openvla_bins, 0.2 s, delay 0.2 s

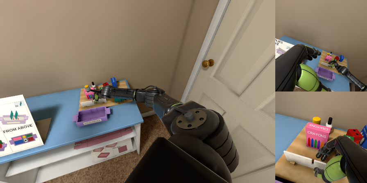R -314 64 823, -49 69 53, -26 -69 67, 22, tips 15 28 124, 23 64 126, 6 65 125, -10 40 66, -21 39 59. L -373 -51 116, 59 11 80, 72 39 -58, 96, tips 15 12 123, 21 -106 124, 4 -106 125, -13 -107 122, -28 -104 102. Base. Head -50 43. Camera 1417, 0 -74 -68

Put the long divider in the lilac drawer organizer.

128 128 129 128 128 128 16 129 138 125 127 123 126 127 123 126 128 128 126 129 128 126 128 128 128 128 128 128 255 128 128 128 128 128 128 128 128 128 128 128 128 128 128 128 128 128 128 128 128
